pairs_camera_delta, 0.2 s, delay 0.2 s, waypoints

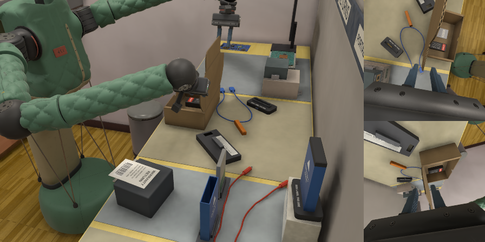R 54 -96 1083, 27 16 95, -94 -15 30, 32. L 177 -328 1361, -8 97 24, -94 -15 29, 31. Base. Camera 711, -4 -84 -54

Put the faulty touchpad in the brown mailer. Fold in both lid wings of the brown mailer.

R: position x=+0 y=+0 z=+0 rotation rx=-0.2 ry=+0.4 rz=+0.5 | L: position x=+0 y=+0 z=+0 rotation rx=-0.2 ry=+0.1 rz=-0.1 | base forward=+0 left=+0 turn_left=+0.0
